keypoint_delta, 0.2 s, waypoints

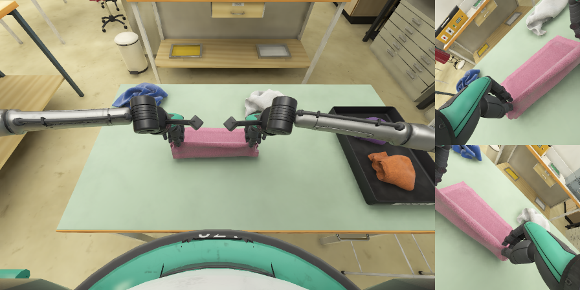R 107 486 323, 2 99 -14, -12 14 98, 0, tips 15 41 125, 21 58 126, 3 55 125, -13 48 122, -28 51 109. L -125 486 326, -1 99 -14, -11 -14 -98, 0, tips 14 -42 125, 21 -56 127, 4 -55 126, -13 -47 122, -28 -49 109. Base. Head 0 54. Camera 1371, 0 84 54, 100 0 0

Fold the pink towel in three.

R498501539504493477505495468t505540477i498476489m502488494l500500500 L501501540496492473495496472t507459475i498526487m501512494r500499500l500499500 B500500500
